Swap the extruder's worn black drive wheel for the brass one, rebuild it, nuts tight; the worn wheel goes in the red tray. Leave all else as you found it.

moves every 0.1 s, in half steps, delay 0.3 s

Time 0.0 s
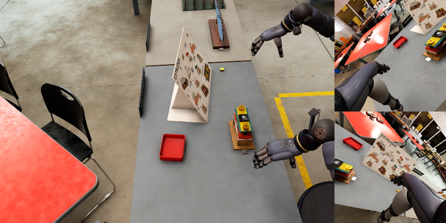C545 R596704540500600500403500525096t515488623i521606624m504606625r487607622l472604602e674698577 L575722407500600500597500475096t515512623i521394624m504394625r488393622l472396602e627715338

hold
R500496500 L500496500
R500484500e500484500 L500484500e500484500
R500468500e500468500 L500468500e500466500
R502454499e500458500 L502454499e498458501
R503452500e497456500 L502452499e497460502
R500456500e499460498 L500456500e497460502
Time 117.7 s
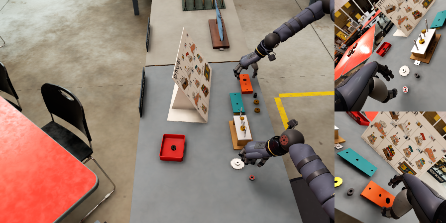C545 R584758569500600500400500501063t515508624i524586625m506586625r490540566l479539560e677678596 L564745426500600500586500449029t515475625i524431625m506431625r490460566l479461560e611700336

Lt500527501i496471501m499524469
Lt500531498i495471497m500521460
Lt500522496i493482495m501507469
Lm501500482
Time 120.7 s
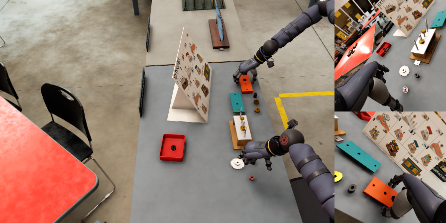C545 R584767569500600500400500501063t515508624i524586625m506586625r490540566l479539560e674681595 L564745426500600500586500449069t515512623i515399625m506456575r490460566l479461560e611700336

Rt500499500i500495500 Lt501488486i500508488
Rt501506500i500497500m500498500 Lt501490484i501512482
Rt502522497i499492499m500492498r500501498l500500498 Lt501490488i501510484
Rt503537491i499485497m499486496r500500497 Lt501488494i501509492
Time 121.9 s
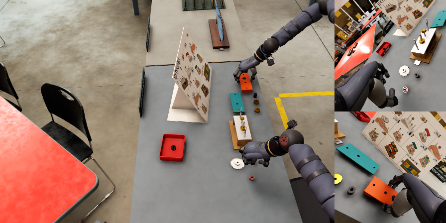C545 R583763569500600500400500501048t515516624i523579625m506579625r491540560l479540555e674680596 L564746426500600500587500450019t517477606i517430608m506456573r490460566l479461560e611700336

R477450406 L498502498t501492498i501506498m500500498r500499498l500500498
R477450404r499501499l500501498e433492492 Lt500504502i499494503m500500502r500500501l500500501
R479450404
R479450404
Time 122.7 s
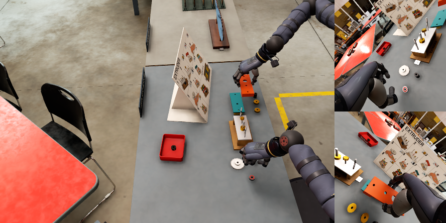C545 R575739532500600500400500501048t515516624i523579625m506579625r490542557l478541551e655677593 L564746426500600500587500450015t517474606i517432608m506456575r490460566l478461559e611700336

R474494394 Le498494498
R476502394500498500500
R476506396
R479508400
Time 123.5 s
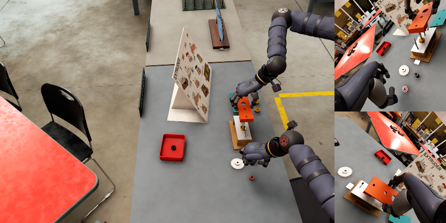C545 R565735487500600500400500500048t515516624i523579625m506579625r490542556l478541551e615679567 L564746426500600500587500450016t517474607i517431608m506456575r490460566l478461559e611700336

hold
hold
hold
R502504500 L502504498
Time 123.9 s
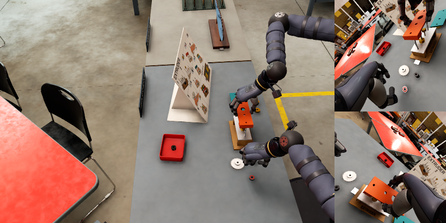C545 R564735482500600500400500500048t515516624i523579625m506579625r490542556l478541551e610680561 L564746426500600500587500450016t517474607i517431608m506456575r490460566l478461559e611700336

R504506502500502500500 L504510500
R504508502 L504512500
R502508500e498496496 L502510500
R500508500 L502510500
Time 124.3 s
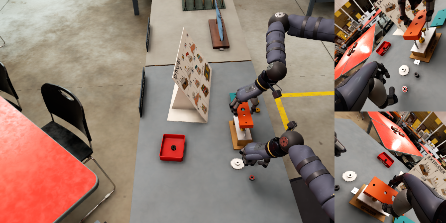C545 R564736482500600500400500500048t515516624i523579625m506579625r490542556l478541551e610680561 L564747425500600500587500450016t517474607i517431608m506456575r490460566l478461559e611700336

R500506500 L504512500
R500506500 L504512500
R500504500 L504510500
R500504500 L502510500
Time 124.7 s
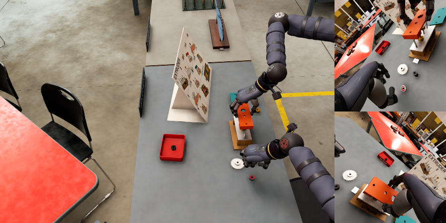C545 R564738483500600500400500501048t515516624i523579625m506579625r490542556l478541551e610680561 L565750425500600500587500450016t517474607i517431608m506456575r490460566l478461559e612701336

R500506500 L500510500
R500508500 L500510500
R500508502 L500512500
R500508502 L500512500
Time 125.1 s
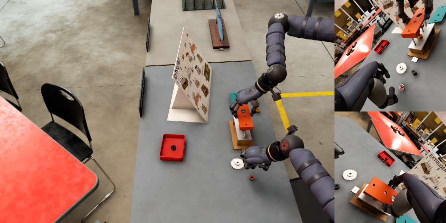C545 R564739482500600500400500501048t515516624i523579625m506579625r490542556l478541551e610681561 L565752425500600500587500450016t517474607i517431608m506456575r490460566l478461559e613701336

R500510502 L500512500
R498508502 L500512500
R496504504 L500510500
R498502502 L500508500
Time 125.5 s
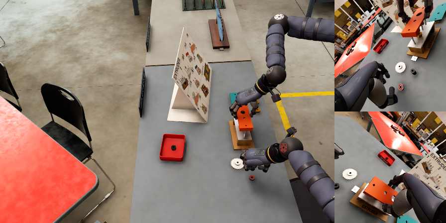C545 R564741483500600500400500501048t514516624i523579625m506579625r490542556l478541551e610682561 L565755425500600500587500450016t517474607i517431608m506456575r490460566l478461559e613702336

R502502498 L500506500
R505502493 L500506500
R509502493 L500506500
R506500499 L500506500
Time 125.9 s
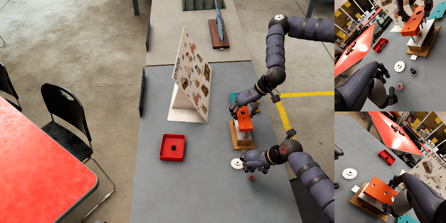C545 R564742483500600500400500501048t515516624i524578625m506579625r490542556l478541551e611683561 L565757425500600500587500450016t517474607i517431608m506456575r490460566l478461559e613703337

R504500504 L502506500
R505500507 L502506500
R500500504500500498500 L502506500
R498500498 L500506502
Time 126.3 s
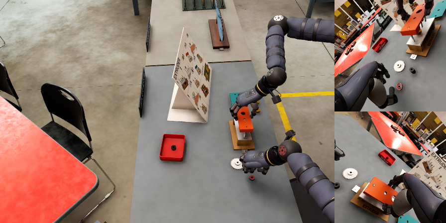C545 R565742482500600500400500501048t514516624i523579625m506579625r490542556l478541551e610683560 L565758425500600500587500450016t517474607i517431608m506456575r490460566l478461559e613704337

R495500494 L500504502
R493500495 L500506500
R498500498 L500508498
R502500502 L500510500
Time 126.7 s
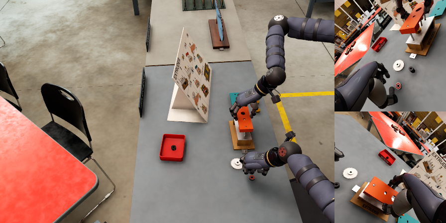C545 R564742482501600500400501501048t515516624i524579625m506579625r490542556l478541551e610683561 L565760425500600500587500450016t517474607i517431608m506456575r490460566l478461559e614704337

L500512500
R502502502 L500512500
R502506502 L500512500
R500508500 L500510500
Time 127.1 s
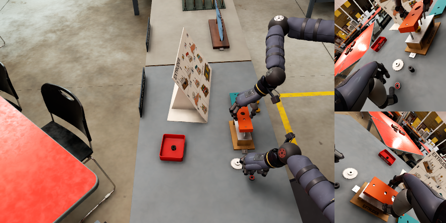C545 R564742482501600500400501501048t514516624i523578625m506579625r490542556l478541551e610684560 L565761425500600500586500450016t517474607i517431608m506456575r490460566l478461559e614705337

R500510500 L500510500
R500512500 L500512500
R500512500 L502512500
R500510500 L502510500
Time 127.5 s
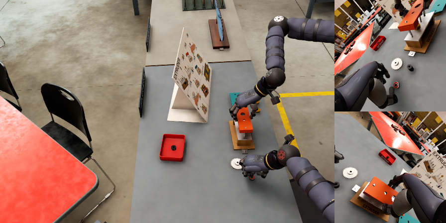C545 R564744483501600500400501501048t514516624i523578625m506579625r490542556l478541551e610684560 L565764425500600500587500450016t517474607i517431608m506456575r490460566l478461559e614706337

R500508500 L500510500
R500510500 L500512500
R500510500 L500512500
R500510500 L500510502
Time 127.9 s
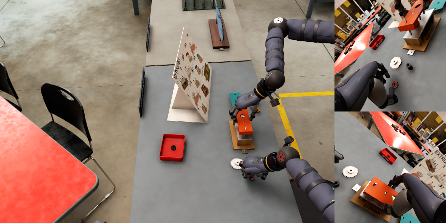C545 R564746483501600500400501501048t514516624i523578625m506579625r490542556l478541551e611686560 L565766425500600500587500450016t517474607i517431608m506456575r490460566l478461559e615707338

R502510500e500502500 L500510502
R502512500e500502500 L500512500
R500510500e500502500 L500512498
R500510500e500502500 L500512498
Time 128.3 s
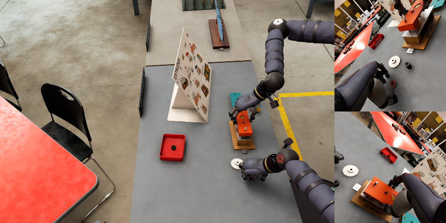C545 R564748483501600500400501501048t514516624i523578625m506579625r490542556l478541551e611687560 L565769425500600500586500450016t517474607i517431608m506456575r490460566l478461559e615708338

R500510500 L502512500
R500512500 L502510502
R500512500 L500510502
R500508500 L500510500
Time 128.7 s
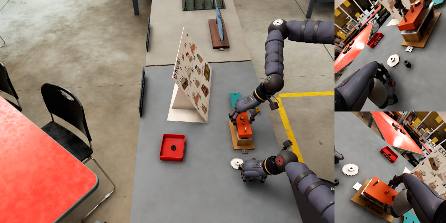C545 R564751483501600500400501501048t514516624i523578625m506579625r490542556l478541551e611688560 L565772425500600500587500450016t517474607i517431608m506456575r490460566l478461559e616709338

R500504500
hold
hold
R502502500500498500500t502521496i499489499m500490498 Lt500495500i500505500
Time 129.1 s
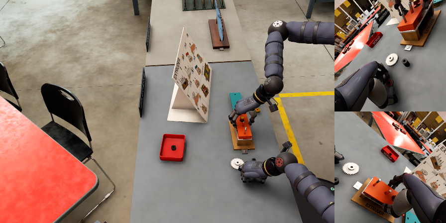C545 R564753483501600500400501501048t514516624i523578625m506579625r490542556l478541551e611689559 L565774425500600500586500450016t517474607i517431608m506456575r490460566l478461559e616711339

Rt500499500i500499500m500499500
R500500502t500499500i500501500m500501500 L500502500i500505500
R500496500t500498500i500503500m500503500 Li501505501
R500484500500502500500t500497500i500504500m500504500 L500502500
R500470500t500491500i500508500m500508500r500499502l500499501 Lt500501499i500501499
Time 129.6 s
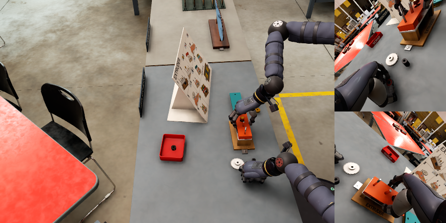C545 R564753483500600500400500500050t514514624i523579625m506579625r490542556l478541551e611689560 L565774425500600500587500450010t517470607i518435607m506456575r490460566l478461559e616711339

R500458500t500493500i500506500m500506500r500497503l501497503 Lt500496497i500504497m500500497r500499498l501500498
R500452500t500496500i500501500m500502500r500499506l500498505 L502500500t501491495i501508495r500500497
R500450500t501501500r500499504e496466504 L500488500t501490496i502509496m500500497r500500497l501500497
R500450502r500500503l500500502 L498472502t501489496i502511496m500500497r500500497
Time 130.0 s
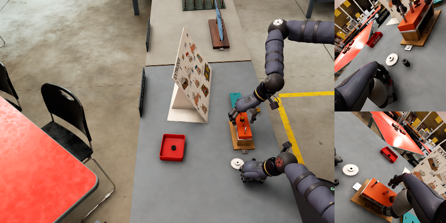C545 R564749483500600500400500501063t514508624i524586625m506586625r490541557l478541552e611688560 L565774425500600500587500450009t517471606i518438607m506456575r490460566l478461559e616711339

R502450520500496500500r500500502l501500502 L499448512m500500497r500500497l501500498
R507456543500492500500r500500502 L499430528i502512495m500500497r500500497l500500498
R510474571500486500500r500500502 L500424552m500500497r500500497l500500498
R510496591500482500500r500500502l500500502e575486580 L500428570
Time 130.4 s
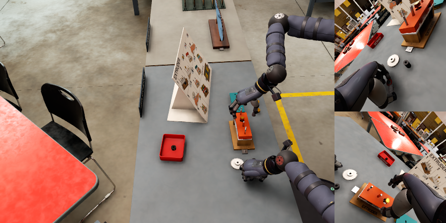C545 R565738483500600500400500500064t515507624i523586625m506586625r490540562l478539556e610681561 L565770426500600500587500450007t518469606i518438608m506456570r490460562l479461556e616710339

R511508601500480500500r500500502e587490579 L499430577m500500497r500499497l500499498
R513512599500480500500e593494572 L499432577
R513518597500482500500l500500501e591498560 L499438581500502500500m500500497l500499498e431526586
R513524595500482500500e588498550 L500448585e434520594
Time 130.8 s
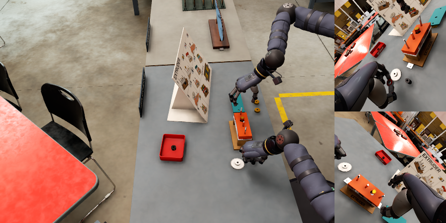C545 R566733499500600500401500489064t515507624i523586625m506586625r490540565l479539558e622677574 L565754437500600500587500450007t518469607i519438608m506456567r490460559l479460554e608713345

R510530591500482500500 L498466593t501489494m500499498r499499499l500499499e441522605
R510532585500484500500 L497484599e454522610
R510528567500488500500 L497502599e468520604
R505520546500492500500 L498516589r500498499
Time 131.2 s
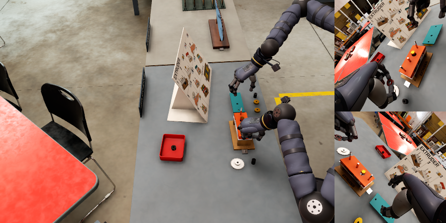C545 R569738521500600500403500475064t515507624i523586625m506586625r490540566l478539559e641676588 L565741455500600500586500449007t518469607i519438608m507456564r490459557l478459552e594719364

R502510522500494500500 L499526563
L500528536
L502520516
hold
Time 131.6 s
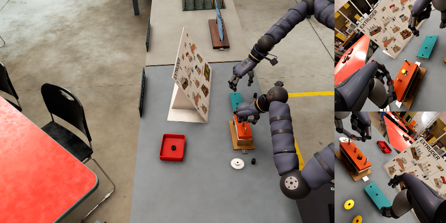C545 R571743534500600500406500467064t515507624i523585625m506586625r490540566l478539559e653676592 L564743476500600500586500449007t518469607i519438608m506455563r490457556l478458551e587723386

hold
hold
Rt500505500i500496500m500496500
Rt500512500i500488500m500488500 L498502498500500504500
Rt500512500i500488500m500488500 L498506496501500506500
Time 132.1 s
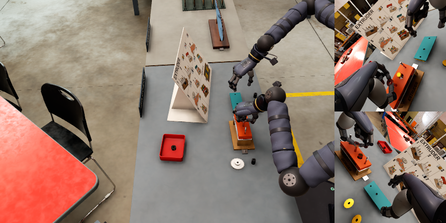C545 R571743534500600500406500466064t515507624i523585625m506586625r490540566l478539559e654676592 L564746479500600500586500449007t518469607i519438608m506455563r490457556l478458551e587725390

Rt500511500i500488500m500488500 L498508498
Rt500510500i500495500m500495500 L500508500
Ri500495500m500495500 L500508500
Rt500503500i500496500m500496500 L500508498
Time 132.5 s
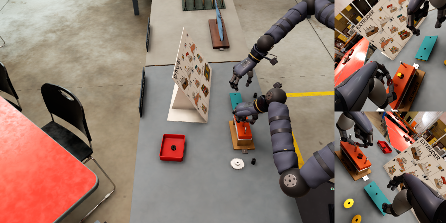C545 R571743534500600500406500466041t515518624i524574625m506575625r490540566l478539559e654676592 L564747479497600500586502449007t518469607i519438608m506455563r490457556l478458551e588726390

Ri500498500m500498500 L500508498
Rt500508498i500495499m500495499r500500499l501501499 L500508500
Rt500503499i500498499m500498499r499500500l501500500 L500510500500500500500
Rt501510498i499495499m500495499r500501498l500500498
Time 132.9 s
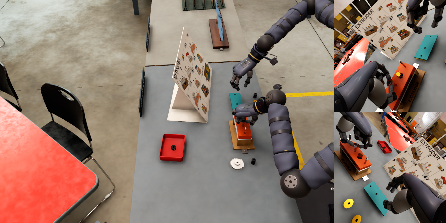C545 R571743534500600500406500466027t515526624i524568626m506568625r490540566l478539559e654676592 L564748479497600501586503449007t518469606i519438608m506455563r490457556l478458551e588726389

Rt500496501i500502501m500501501r500500501l500500501 Lt502490495i502512493
hold
hold
hold
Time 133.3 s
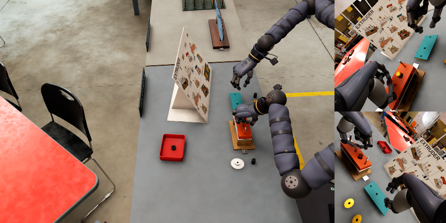C545 R571743534500600500406500466016t516533623i523564625m506564624r490540565l479539558e654676592 L564749479497600501586503449007t518469606i519438608m506455563r490457556l478458551e588727389

hold
R498502502
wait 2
R500500500
hold
L500506500t500495498i500506497
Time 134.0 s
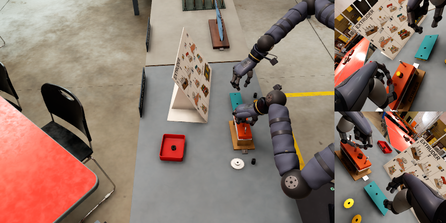C545 R571743534500600500406500466025t515527624i523567626m506567626r490540566l479539560e654676592 L564749479497600501586503449007t519469606i520438608m506455563r490457556l478458551e588727389

L500504500500498500500t500501500i500501500
L500502500t500502500i500499500
Lt500503500i500497500
L500500500500502500500
L500500500t500502500
L500490500500500498500t499500500i499499500m500501504r500501502l500501502
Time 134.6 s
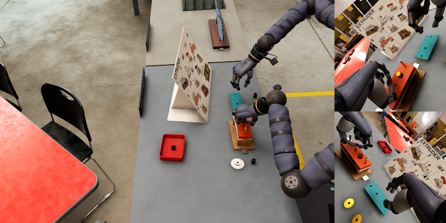C545 R571743534500600500406500466025t515527624i523567626m506567626r490540566l479539560e654676592 L564749479497600501587503450009t519471606i520437608m506455563r490457556l478458551e589727389

L500476500497500494500i499499500m500501506r500500504l500501503
L500474500497500494500i498499500m500500506r500501504
Lm500500506r500502506l501501505
Lm500500505r500502505
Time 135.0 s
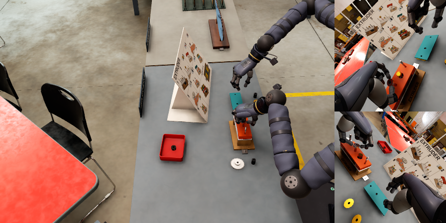C545 R571743534500600500406500466025t515527624i523567626m506567626r490540566l479539560e654676592 L564747479498600501586502449012t518472606i519435608m506456565r490457557l478459552e588726389

Lm500500504r500501504l501501504
Lr500500502l500500502
Lt500495500i501505500r500500502l500500502
Lm500500501
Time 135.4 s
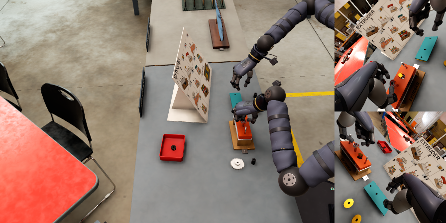C545 R571743534500600500406500466025t515527624i523567626m506567626r490540566l479539560e654676592 L564745479500600500586500449012t518472606i518434607m506456572r490459564l479460558e587725390

hold
Li500502500
Lt500499500
Lt500500499i500504499m500500499r500500499l500500499
L502504500t500499500i500501500m499500500r500501500
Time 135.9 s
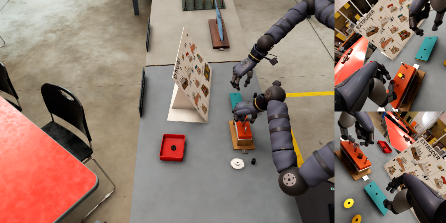C545 R571743534500600500406500466025t515527624i523567626m506567626r490540566l479539560e654676592 L564745479500600500586500449004t518467606i518439608m506456574r490459566l478461560e587725390

L502510500t500496498i501504498m500500499r500500499
L500514498t500500501i500499501m500500501r500500501l501500500
R500500500 L498514498
L500514498
L500518496i499497502
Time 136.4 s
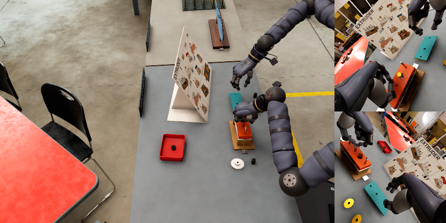C545 R571743534500600500406500466025t515527624i523567626m506567626r490540566l479539560e654676592 L564746479500600500586500449000t518465605i519442607m506456574r490460565l478461559e587726390

L498522496i499496502
L498526496
L497530494t500503503
L497532494t499503504i498495504
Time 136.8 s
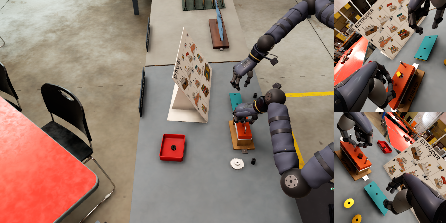C545 R571743534500600500406500466025t515527624i523567626m506567626r490540566l479539560e654676592 L564747479499600501586501449000t518465605i519442606m506456575r490460566l479461559e588726389

L497536494
L497538494t499504505i498495505
L495542494i498494505
L495546494t500505506i498494506
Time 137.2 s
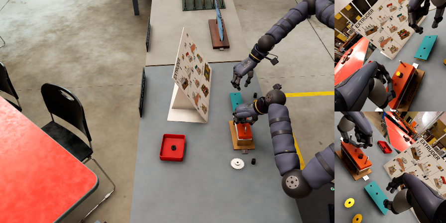C545 R571743534499600500406499466025t515527624i523567626m506567626r490540566l479539560e654676592 L564748479499600501586502449001t518465604i519442605m506456575r490460566l479461559e589727389

L495548494t500505506i498493507e509506489
L495550494t500506506
L495550494t500506506i498492507
L497550494t500506506
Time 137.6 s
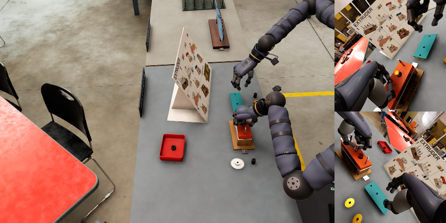C545 R571743534499600500406499466025t515527624i523567626m506567626r490540566l479539560e654676592 L564751479498600502586502449000t517464604i519442606m506456575r490460566l479461559e589728388

L497546494t500507506i497490507
hold
Li497489507
Lt500508507
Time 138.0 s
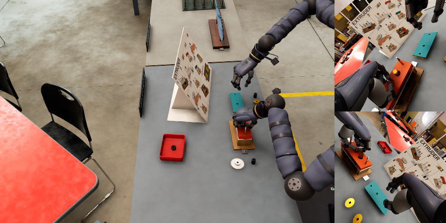C545 R572743534499600500406499466025t515527624i523567626m506567626r490540566l479539560e654676592 L564753479498600502586503449000t517465605i519442606m506456575r490460566l479461559e590728387

Li497488507
R499508506 L497536494t500517506i496478506
R512516513 L497516494t499520507i495476506
R529528521 L495492494t500522506i496476505
R550538529 L500464496t500516504i500499498
R566542533 L499438490t500497497i501509497
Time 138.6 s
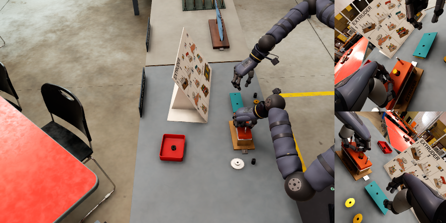C545 R572743534499600500406499466025t515527624i523567626m506567626r490540566l479539560e654676593 L564753479498600502586503449002t518465605i518440607m506456575r490460566l479461559e590728387

R571544536 L500436478t500491496i502512497
R560540531 L489452455t499491497i501507498e488472461
R543532523500502498500 L478474428t500495498
R523520511 L474498410
